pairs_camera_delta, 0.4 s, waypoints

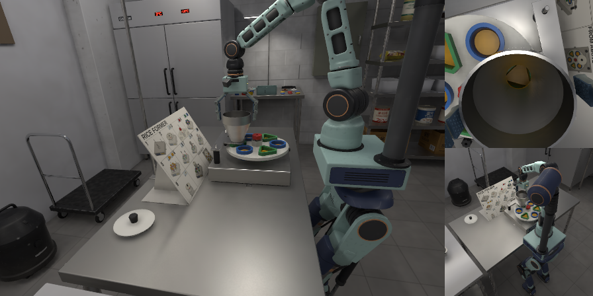R 61 -120 1002, 5 92 38, -98 -4 21, 138. Base. Camera 502, -6 -92 -38

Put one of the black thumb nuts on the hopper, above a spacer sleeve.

position x=-3 y=-34 z=-13 rotation rx=+0.0 ry=+0.3 rz=+0.0 grip=+1 | base forward=+0 left=+0 turn_left=+0.0
